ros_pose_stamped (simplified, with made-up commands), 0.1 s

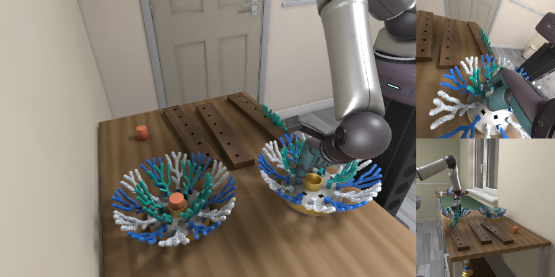R 462 145 60, 24 -16 -96, -59 -80 -1, 0, tips 15 36 124, 16 57 125, 7 45 63, -10 43 56, -22 42 51. Base. Camera 810 531 508, -25 -78 -57, -94 34 -6
pose: {position: {x: 0.4621, y: 0.1446, z: 0.0600}, orientation: {x: 0.939, y: -0.310, z: 0.142, w: 0.040}}
gripper: {position: 0.0001}
thumb: {thumb_x: 0.0151, thumb_y: 0.0361, thumb_z: 0.1239}
index: {index_x: 0.0160, index_y: 0.0570, index_z: 0.1249}
middle: {middle_x: 0.0069, middle_y: 0.0454, middle_z: 0.0626}
ring: {ring_x: -0.0097, ring_y: 0.0432, ring_z: 0.0558}
little: {little_x: -0.0222, little_y: 0.0422, little_z: 0.0508}
base: {forward: 0.0000, left: 0.0000, turn_left: 0.000}

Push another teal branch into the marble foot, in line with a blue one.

pose: {position: {x: 0.4616, y: 0.1449, z: 0.0513}, orientation: {x: 0.939, y: -0.310, z: 0.142, w: 0.040}}
gripper: {position: 0.0005}
thumb: {thumb_x: 0.0181, thumb_y: 0.0596, thumb_z: 0.1144}
index: {index_x: 0.0200, index_y: 0.0354, index_z: 0.1154}
middle: {middle_x: 0.0068, middle_y: 0.0455, middle_z: 0.0626}
ring: {ring_x: -0.0098, ring_y: 0.0433, ring_z: 0.0556}
little: {little_x: -0.0217, little_y: 0.0418, little_z: 0.0509}
base: {forward: -0.0002, left: 0.0000, turn_left: 0.000}
